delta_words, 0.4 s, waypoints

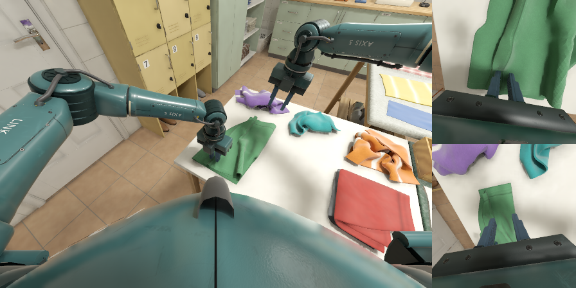R 214 345 453, -9 100 5, 85 10 -52, 35. L -4 494 330, 1 100 0, 85 -1 -53, 16. Base. Head 0 52. Camera 1332, 0 78 62, 100 0 0

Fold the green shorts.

R right 0 L right 2 down 1 near 2 tipaway 0 close 1 B500500500
